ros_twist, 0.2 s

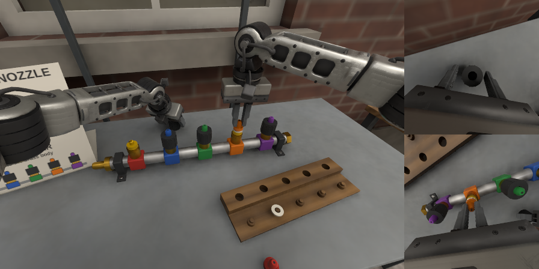R 522 -143 949, 0 0 -100, 1 100 0, 15. L 676 56 846, 48 -21 -85, -41 -91 0, 60. Base. Camera 124 -7 1248, 76 -6 -65, -8 -100 0

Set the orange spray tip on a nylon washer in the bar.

right_twist: {linear: {x: 0.000, y: 0.000, z: -0.007}, angular: {x: 0.00, y: 0.00, z: 0.00}}
right_gripper: {position: 0.009}
left_twist: {linear: {x: -0.004, y: -0.001, z: -0.019}, angular: {x: 0.00, y: 0.00, z: 0.00}}
left_gripper: {position: 0.060}
cmd_vel: {linear: {x: 0.000, y: 0.000}, angular: {z: 0.00}}
